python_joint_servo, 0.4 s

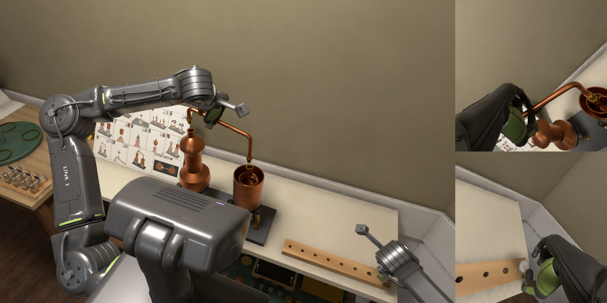R joints 113 81 -125 120 -131 70 -96, 439 -419 63, 0 0 -100, 82 -57 0, 15, tips 17 26 106, 17 69 108, 6 43 74, -10 40 66, -22 39 59. L joints 136 33 -98 99 88 -91 57, 484 145 392, 10 21 -97, -100 3 -9, 0, tips 18 -36 106, 19 -57 107, 6 -45 62, -10 -43 56, -22 -42 51. Torso joints 409. Base. Camera -141 -159 909, 69 29 -67, 39 -92 1
right.servo_j([1.971, 1.413, -2.181, 2.088, -2.284, 1.221, -1.681])
right.gripper.move(0.015)
right.move_thumb(0.017, 0.026, 0.106)
right.move_index(0.017, 0.069, 0.108)
right.move_middle(0.006, 0.043, 0.074)
right.move_ring(-0.010, 0.040, 0.066)
right.move_little(-0.022, 0.039, 0.059)
left.servo_j([2.380, 0.580, -1.717, 1.721, 1.534, -1.590, 0.989])
left.gripper.move(0.000)
left.move_thumb(0.018, -0.036, 0.106)
left.move_index(0.019, -0.057, 0.107)
left.move_middle(0.006, -0.045, 0.062)
left.move_ring(-0.010, -0.043, 0.056)
left.move_little(-0.022, -0.042, 0.051)
torso.move(0.409)
base.move(0.000, 0.000, 0.000)

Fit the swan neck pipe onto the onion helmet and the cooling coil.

right.servo_j([1.971, 1.414, -2.181, 2.089, -2.285, 1.222, -1.680])
right.move_index(0.017, 0.068, 0.108)
right.move_little(-0.021, 0.039, 0.059)
left.servo_j([2.378, 0.581, -1.718, 1.726, 1.531, -1.591, 0.996])
left.move_thumb(0.019, -0.045, 0.101)
left.move_index(0.020, -0.048, 0.102)
left.move_middle(0.006, -0.046, 0.062)
left.move_ring(-0.011, -0.042, 0.057)
